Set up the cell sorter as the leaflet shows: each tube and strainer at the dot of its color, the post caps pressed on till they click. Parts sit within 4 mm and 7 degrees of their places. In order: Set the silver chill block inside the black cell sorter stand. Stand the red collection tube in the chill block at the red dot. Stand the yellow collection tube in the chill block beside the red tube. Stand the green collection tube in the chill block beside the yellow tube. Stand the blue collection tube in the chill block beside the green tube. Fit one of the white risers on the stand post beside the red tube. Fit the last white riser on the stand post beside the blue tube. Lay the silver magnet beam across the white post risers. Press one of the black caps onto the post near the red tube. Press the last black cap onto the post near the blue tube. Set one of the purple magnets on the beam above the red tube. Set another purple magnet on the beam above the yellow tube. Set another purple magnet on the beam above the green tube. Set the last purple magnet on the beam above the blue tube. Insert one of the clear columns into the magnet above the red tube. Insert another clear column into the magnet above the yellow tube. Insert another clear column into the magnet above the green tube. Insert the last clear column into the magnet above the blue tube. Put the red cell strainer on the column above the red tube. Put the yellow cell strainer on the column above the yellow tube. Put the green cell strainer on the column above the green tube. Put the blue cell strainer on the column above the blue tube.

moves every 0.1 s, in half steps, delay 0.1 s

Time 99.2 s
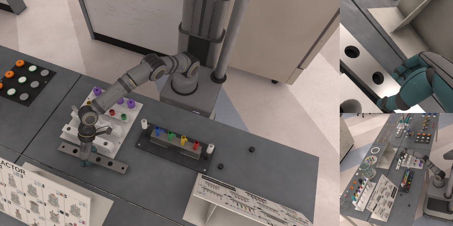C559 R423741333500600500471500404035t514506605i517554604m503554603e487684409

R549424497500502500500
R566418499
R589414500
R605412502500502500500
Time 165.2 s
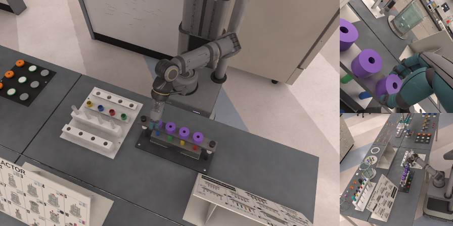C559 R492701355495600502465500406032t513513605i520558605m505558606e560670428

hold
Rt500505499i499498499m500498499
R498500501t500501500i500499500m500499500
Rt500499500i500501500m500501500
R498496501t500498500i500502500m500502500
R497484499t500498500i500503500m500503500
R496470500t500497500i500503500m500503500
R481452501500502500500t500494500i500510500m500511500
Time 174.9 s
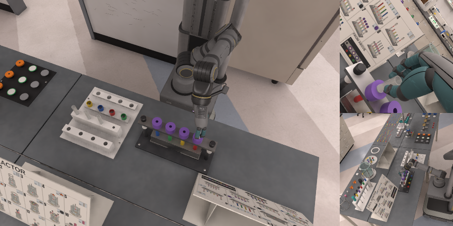C559 R530688342500600497488497401013t515530604i520555605m503554603e561668437

R484454504500502500500t500492500i500506500m500506501
R467444509502504499500t499485500i500511500m501512501
R431454517502510499500t498487500i500508500m501510501e475486486
R400476526502516499500i500504500m502505501e474486489
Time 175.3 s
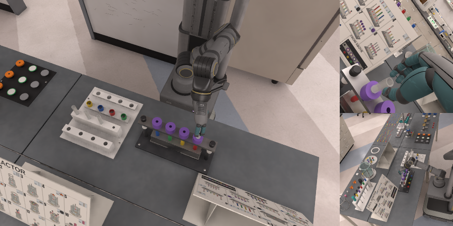C559 R529682343500600497487497401027t515522605i520562605m503561604e558667436

R375500534500520500500t499496500m501500501e475488493
R365514536500522500500e472488494
R364522536500522500500e468486491
R364526536502522499500e465486488
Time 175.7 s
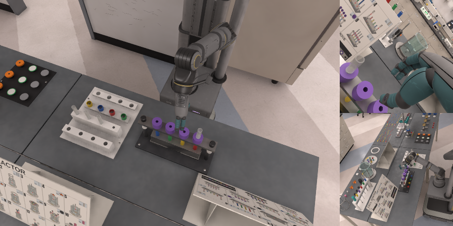C559 R511680348500600498478498403040t513514605i520566605m505566605e554664434

R364530536502522499500e461484488
R365534536502522499500e454484489
R367536535500522500500e449484491
R367538535501522502500e443484493
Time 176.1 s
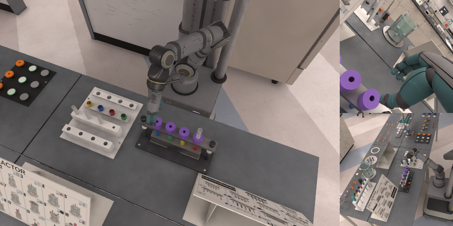C559 R489685354501600499466499406040t513513605i520566605m505566605e547662433

R370540536501520502500e436484496
R370544536503520501500e427484502
R369546534503522501500e417484508
R371550533503522501500e407486516
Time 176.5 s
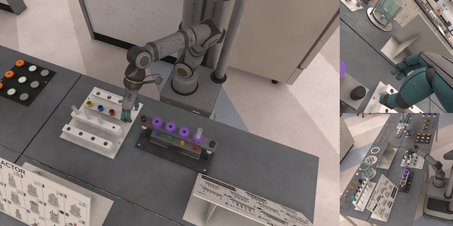C559 R467692360501600499455500411040t513513605i520566605m505566605e537659432

R381546531500520500500e419494507
R393542529498518501500e447504476
R400544526499516503500
R405552522501516502500
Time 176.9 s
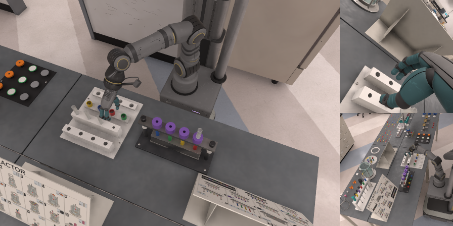C559 R447699366501600500445501417040t513513605i520566605m505566605e523658433

R415558520501512502500
R437552515500510500500
R461542511
R483524505
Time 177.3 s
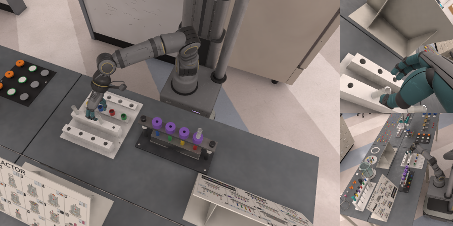C559 R433708369501600500439501421040t513513605i520566605m505566605e518661422

hold
hold
hold
R500516500
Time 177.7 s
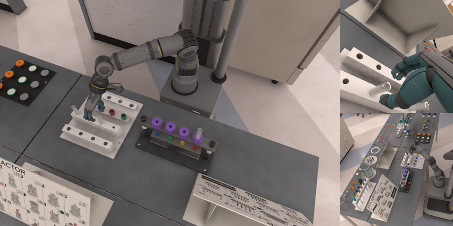C559 R431711370501600500438500422040t513513605i520566605m505566605e517662421

R500530500
R500542500
R500538500
R500526500
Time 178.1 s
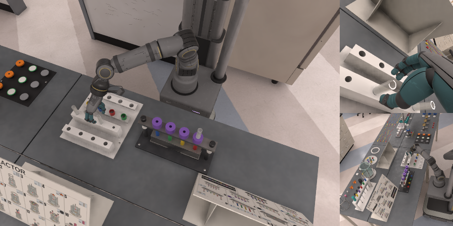C559 R431716370500600500438500422040t513513605i520566605m505566605e517662421

hold
hold
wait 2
Rt500508500i499497501m498497501
Ri500495500m498494499
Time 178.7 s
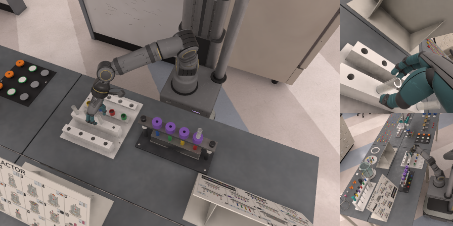C559 R431718370500600500438500422040t513513605i520566605m505566605e517662420

Rt500508500i500494499m499493498
Rt501508499i500493499m500494498
Rt501508499i499495499m500494498
Rt501508499i499495499m500495499
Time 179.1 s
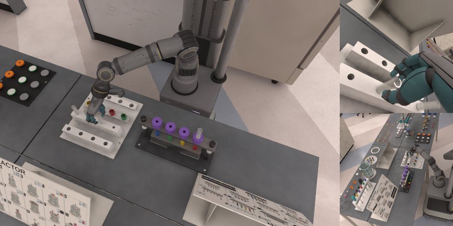C559 R431718370500600500438500422024t513522604i520560605m503559604e517662420

Rt501507499i499495499m500495499
Rt501507499m500496499
Rt500507499i500496500m500496499
Rm500496499
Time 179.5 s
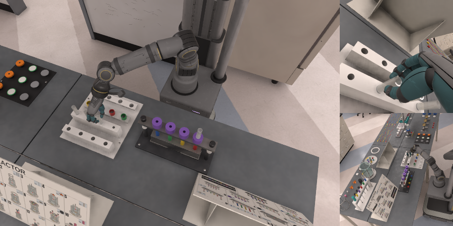C559 R431718370500600500438500422012t514529604i519554604m503553603e517662420

Rt499508498m500496499
Rt498509498i500496499
Rt498510497
Rt499510497
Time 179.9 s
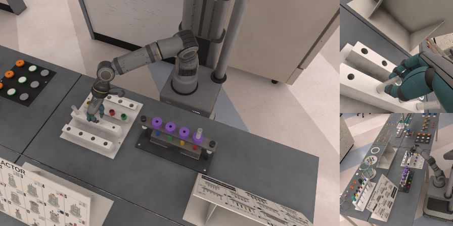C559 R431718370500600500438500422010t514531604i519554604m503552603e517662420

R497490499t501504499m500497499
R497470499
R497446499
R499428498
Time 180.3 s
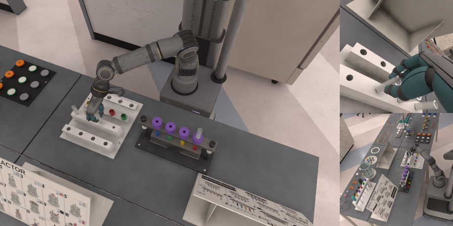C559 R431716370501600500438500422010t514530605i519554604m503551603e517662420

R500420500m501498499
R500416500
R508410499
R525402492500496500500
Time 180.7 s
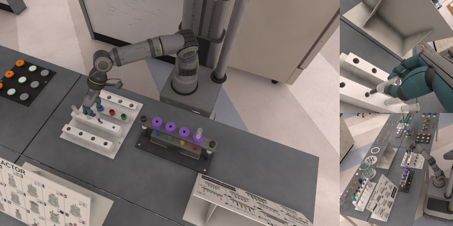C559 R431703370500600500438500422010t514530605i519554604m503551603e517662421

R549398487500492500500
R572400479500488500500
R592410475500486500500
R607420471500484500500
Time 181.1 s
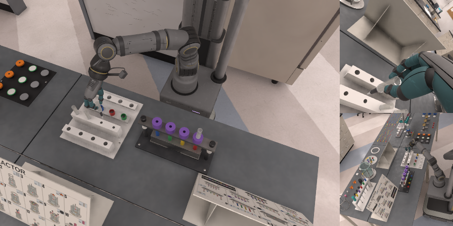C559 R439686368500600500441500419010t514530605i519553604m503551603e519661423

R615432470500482500500
R619442469500480500500
R623452467502480499500
R625458466501480497500e545500514
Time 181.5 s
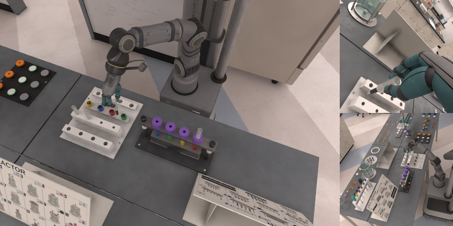C559 R458675362499600500450499414010t514530605i519553604m503551603e525658431

R628462465501478497500e554506500
R631466466499478498500
R631472466500478500500
R631478466500478500500
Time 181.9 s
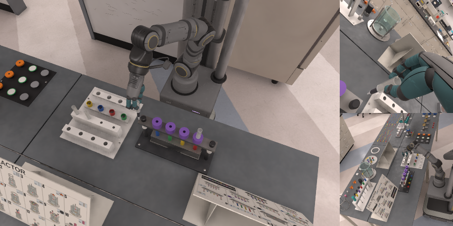C559 R479668357500600500460500408010t514530605i519553604m503551603e533658432

R630484464502478499500
R630490464501478497500e543512500
R626498465501480497500
R617508469499482498500
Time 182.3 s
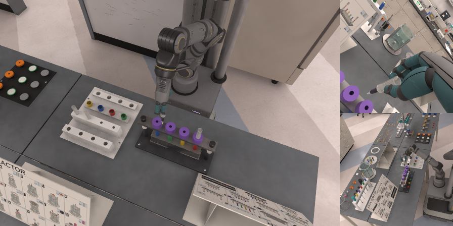C559 R501666351500600500472500404010t514530605i519553604m503551603e541660433

R595518474499484498500
R564526482
R535524490500494500500
hold
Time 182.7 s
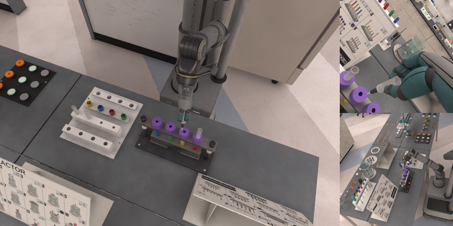C559 R517669347500600500480500402010t514530605i519553604m503551603e547661434

R504506498500498500500
hold
hold
hold
R496504500503500497500
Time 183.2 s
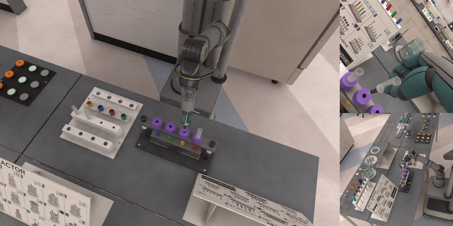C559 R518670346500600500481500402010t514530605i519553604m503551603e549662434

R494508502506500493500
R494516502
R496524502
R497536499
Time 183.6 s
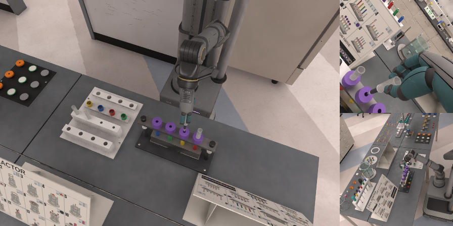C559 R518672347503600502481503402010t514530605i519553604m503551603e547661434

R497544499e525508507
R497552499
R498554501
R498554501
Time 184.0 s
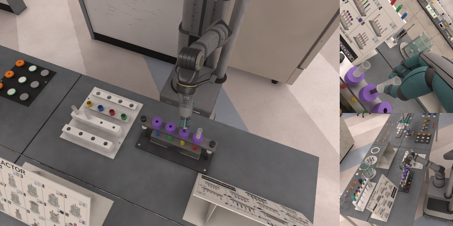C559 R517679347503600503481503402010t514530605i519553604m503551603e551662435

R498548501
R497538499
R497528499
R497516499
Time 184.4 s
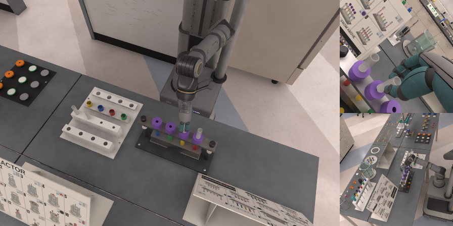C559 R517687347503600502481503402010t514530605i519553604m503551603e553663437

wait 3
Rt500502500i500498500m500499500
R498498501t499500500i500500501m500500501
Rt500499500i500501500m500501500
R498496501t500499500i500502500m500502500
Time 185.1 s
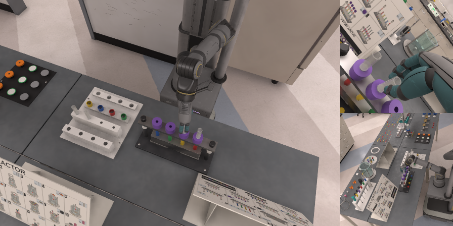C559 R517688347503600502481503402012t514529605i520554605m503552603e554664438

R497486499t500498500i500503500m500503500
R496472500t500497500i500503500m500503500
R484452502500502500500t500488499i500509500m500510501
R466444507500506500500t499486499i500511500m501513501e477492486
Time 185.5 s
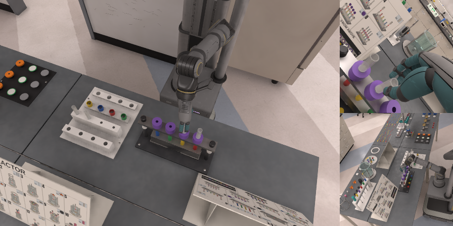C559 R517686347503600503481503402018t514526605i520557605m503555603e553663437

R431454517500510500500m501510502e472492485
R398478526500516500500t499494500i500503500m502504501
R374500535500520500500m501500501
R364514536499522503500
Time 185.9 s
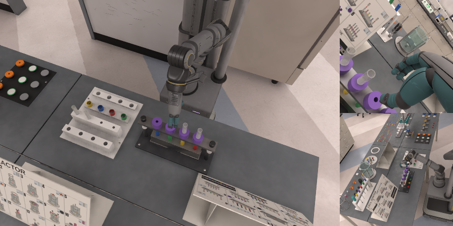C559 R506679350503600502475503403040t513513604i520566605m505566605e549662435

R363522539499520503500e459488495
R363528539499520503500e456488494
R364530538501520502500e450488494
R364534538501522502500
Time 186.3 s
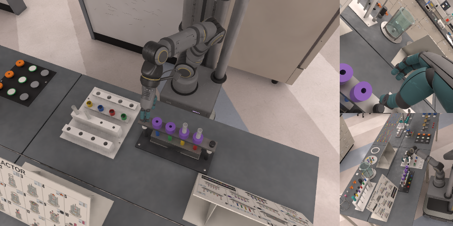C559 R483683356502600501464502407040t513513605i520566605m505565605e542660435

R366536538499522503500
R366540538498522501500
R368542537499520503500
R368542537499520503500
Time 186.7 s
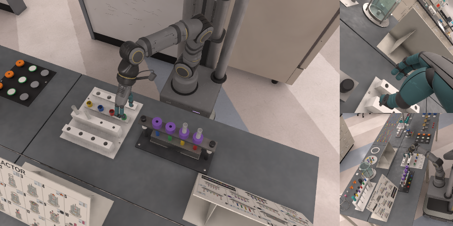C559 R461689363502600501452502412040t513513605i520566605m505565605e531657436

R370542536499520503500
R369544534499520503500
R372550531499520503500
R374558530499520503500
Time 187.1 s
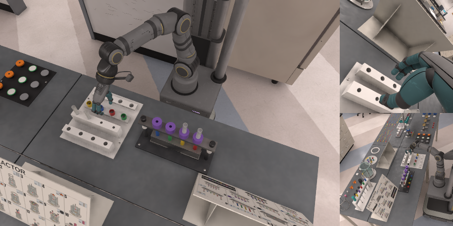C559 R440696369501600501443501418040t513513605i520566605m505565605e510657445

R385562530499518503500
R398562526499516503500e429532507
R426556520501512502500
R453546511501508502500
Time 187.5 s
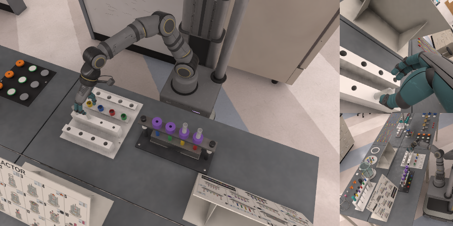C559 R420707375501600500434501425040t513513605i520566605m505565605e493664448

R476530505
hold
hold
hold
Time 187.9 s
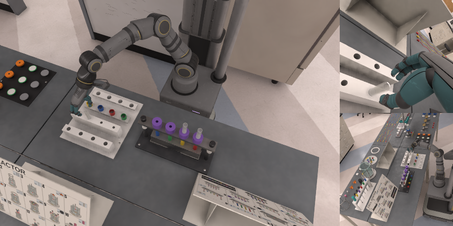C559 R417711376500600500433500426040t513513605i520566605m505565605e491665449

hold
hold
hold
R501500497
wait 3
R500516500
R500532500
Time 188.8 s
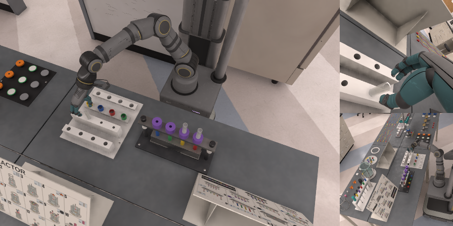C559 R417711375500600500433500426040t513513605i520566605m505565605e491665448

R500542500
R500538500
R500526500
hold
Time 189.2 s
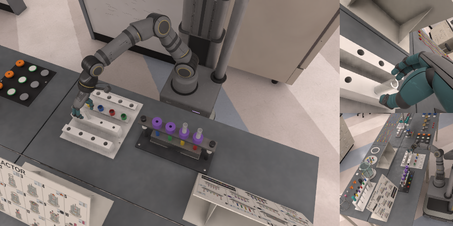C559 R417717376500600500433500426040t513513605i520566605m505565605e491665449

hold
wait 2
Rt500508500i499497501m498497501
Rt500509500i500495500m498494498
Rt500509500i500494500m498493499
